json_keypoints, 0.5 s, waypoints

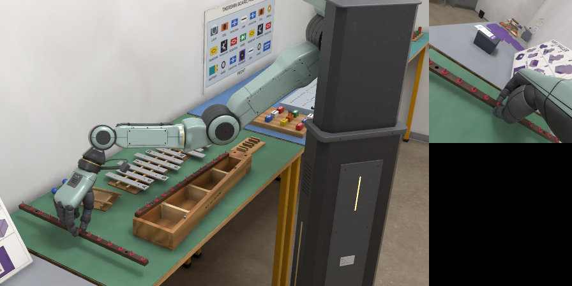R -3 753 61, -1 1 -100, -61 79 1, 1, tips 19 42 148, 22 71 150, 8 53 80, -14 49 72. Base. Camera -1387 787 994, 86 -26 -44, -28 -96 3
{"arm": {"points": [-2.6, 752.0, 180.7, 3.1, 744.2, 60.6, -9.9, 761.2, 60.8], "thumb": [19.2, 41.6, 148.4], "index": [21.7, 71.3, 149.8], "middle": [7.9, 52.9, 79.9], "ring": [-13.6, 49.0, 71.6]}, "base": [0.0, 0.0, 0.000]}

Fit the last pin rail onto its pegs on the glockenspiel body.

{"arm": {"points": [16.5, 700.8, 224.7, 20.0, 690.7, 104.8, 10.1, 708.5, 104.7], "thumb": [20.7, 53.2, 144.9], "index": [23.1, 60.4, 146.2], "middle": [8.0, 53.9, 75.8], "ring": [-13.7, 51.0, 67.6]}}
